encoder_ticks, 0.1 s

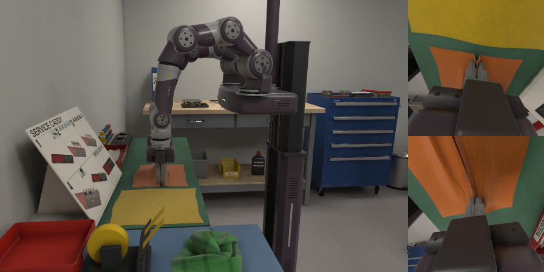R joints -38 64 21 70 0 25 -49, 414 90 14, 0 0 -100, 100 -4 0, 3. L joints 14 47 42 82 -2 9 74, 408 276 14, 1 1 -100, 100 -7 1, 7. Torso joints 846. Base. Camera 389 1393 431, -12 -97 -22, -99 12 1
1612,2779,2282,2850,2046,2329,1489,3,2205,2578,2526,2975,2030,2155,2886,7,846,0,0,2048

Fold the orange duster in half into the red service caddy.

1612,2764,2285,2862,2051,2331,1486,0,2205,2562,2526,2987,2033,2159,2885,5,846,0,0,2048
